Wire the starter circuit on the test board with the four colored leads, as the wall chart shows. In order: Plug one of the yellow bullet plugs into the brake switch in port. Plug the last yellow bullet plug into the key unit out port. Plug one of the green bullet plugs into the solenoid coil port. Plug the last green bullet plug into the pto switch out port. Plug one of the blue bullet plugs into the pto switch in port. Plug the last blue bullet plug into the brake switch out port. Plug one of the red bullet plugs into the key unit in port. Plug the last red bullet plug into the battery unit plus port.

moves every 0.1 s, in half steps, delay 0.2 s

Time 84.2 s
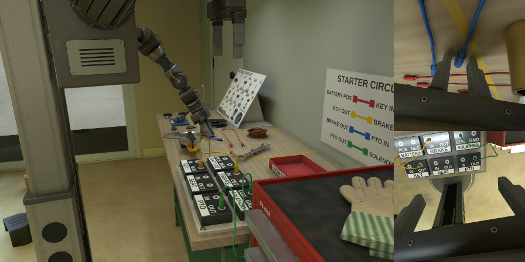C517 R518513438500600500529500404110e525414381 L515613595547586479542500591024e443504611

hold
hold
hold
hold
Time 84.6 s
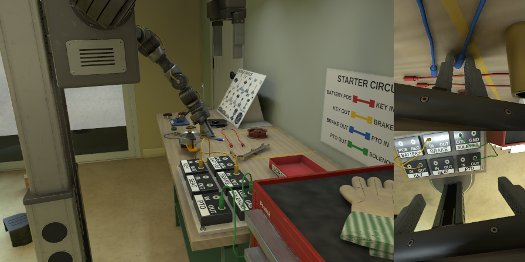C517 R518513438500600500529500404110e525414381 L515613595547586479542500591012e443504611

hold
L500498500
L500492500501500502500
L500482500502500506500
L500470500507500517500
L498462501512500525500
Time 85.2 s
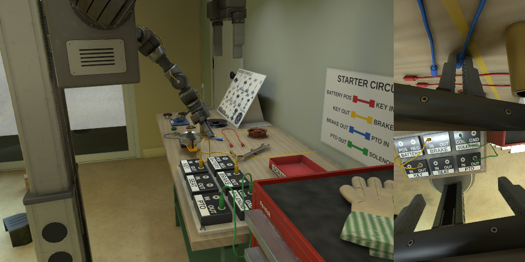C517 R518513438500600500529500404110e525414382 L515613595547586479542500591011e443503612

L500462500513500527500
L498466501512500525500
L498480501507500517500
hold
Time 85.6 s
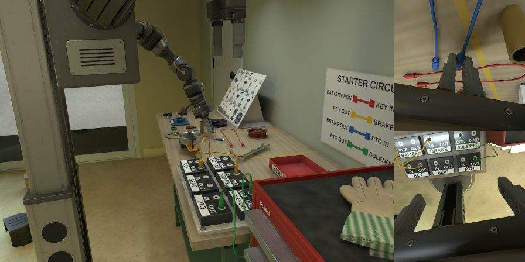C517 R518513438500600500529500404110e525414382 L515607595535592484542500591011e447497612

hold
hold
hold
L502482499
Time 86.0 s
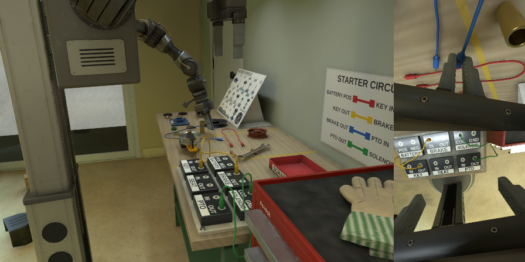C517 R518513438500600500529500404110e525414382 L514604595528595487541500591011e450495611

L501462502e492474507
L501434504501498502500e485456510
L500414506501498504500e483448511
L502396506502496506500e480444510
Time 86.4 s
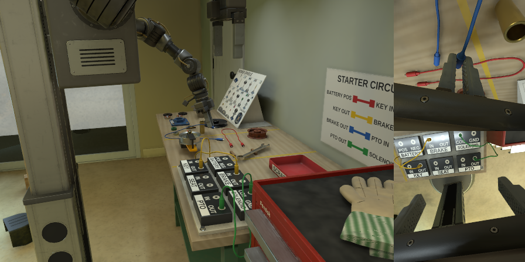C517 R518513438500600500529500404110e525414381 L515601595528595487542500591011e449492612

L501390502503492507500e484442508
L501386497504488509500e494438500
L502386495505484513500
L503388490505480518500
